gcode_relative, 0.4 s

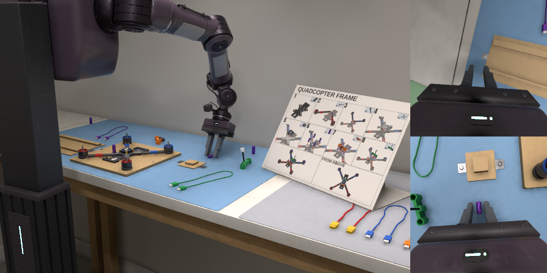R 461 -249 16, -46 6 -89, 15 99 0, 26. L 337 457 131, 29 25 -92, 4 -97 -25, 22. Base. Camera -895 -925 494, 86 44 -26, 46 -89 -1

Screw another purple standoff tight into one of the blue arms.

T1 G91 G1 X-0.9 Y-0.3 Z2.4 A-3.5 B-21.3 C0.8 S25.8
T2 G91 G1 X-0.4 Y-0.7 Z0.5
